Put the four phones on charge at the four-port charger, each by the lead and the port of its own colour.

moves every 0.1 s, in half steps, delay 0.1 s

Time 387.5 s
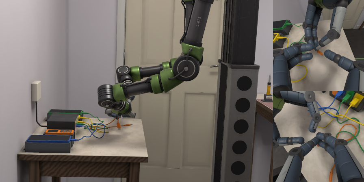C509 R480613731466576444422510561000t500495646i512503647m488505648e568548773 L482612725491550586598522498024t500521629i512480631m488480630e549547665

R514500519 L508516507488512507500
R515498521 L506514508488512507500
R515500521 L506514508488512507500
R514500519 L506514508488512507500
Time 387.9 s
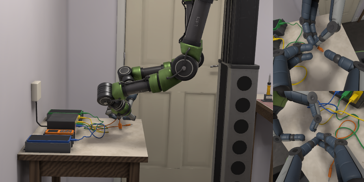C509 R482613734466576444422510561000t500495646i512503647m488505648e570548773 L483615726495556583596526489024t500521629i512480631m488480630e547547666

R514502519 L506516508488514507500
R514504519 L506516508488514507500
R516508518 L506516508489514508500
R516510518 L506514508489512508500
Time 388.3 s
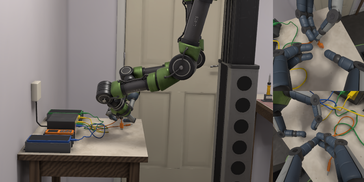C509 R484614737466576444422510561000t500495646i512503647m488505648e571547772 L484618727499561579594528480024t500521629i512480631m488480630e545546667

R515512517 L505512506490510507500
R512512516 L505508506491508504500
R509510513
R507506510
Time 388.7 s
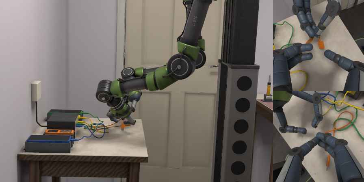C509 R486616740466576444422511561000t500495646i512503647m488505648e572547772 L484620729501566575591530472024t500521629i512480631m488480630e544546669

R505504506 L502500499
hold
R503500500
hold
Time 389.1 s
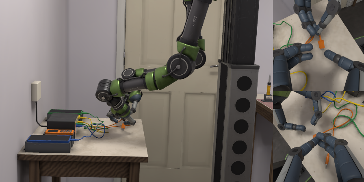C509 R487617742466576444422511562000t500495646i512503647m488505648e573547771 L484620729502567574591530471024t500521629i512480631m488480630e544546669

hold
hold
hold
L504500499
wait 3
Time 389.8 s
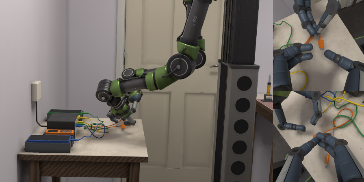C509 R487617742466576444422510561000t500495646i512503647m488505648e573547771 L485621729502567574591530471024t500521629i512480631m488480630e544546669

L504500502503494500500
L506504505507486500500
L511508512513476501500
L513512515517468500500
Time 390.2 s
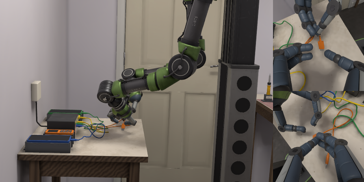C509 R487617742466576444422511561000t500495646i512503647m488505648e573547771 L485621730498565576592531476024t500521629i512480631m488480630e546546668

L516514518522462499500
L516514518520460497500
L513512515519466499500
L510508510514474499500
